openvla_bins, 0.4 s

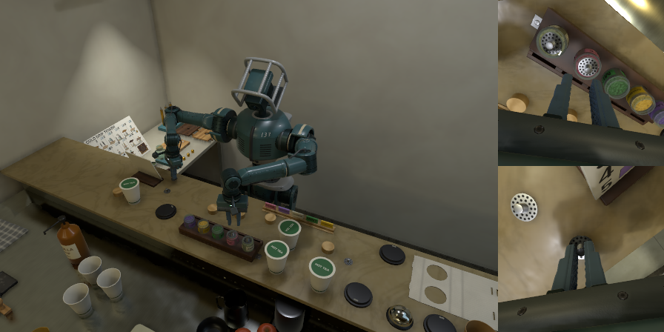R -388 49 1715, -8 84 53, -54 -49 69, 11. L -57 215 1281, 3 81 58, -99 -3 10, 24. Base. Camera 1063, -2 -81 -58

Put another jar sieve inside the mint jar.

155 126 70 128 119 123 0 197 135 116 129 107 112 59 128 128 128
